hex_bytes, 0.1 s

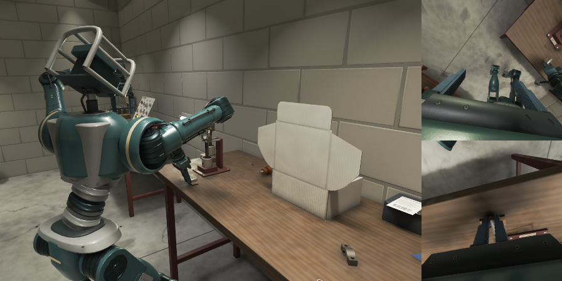R -120 491 1164, 29 94 17, -52 1 85, 12. L -448 173 1321, 0 100 0, 88 0 -47, 110. Base. Camera 516, 0 25 97, 100 2 0

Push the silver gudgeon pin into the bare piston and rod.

7D880B78B800800800EFD800800800800800800000800800800
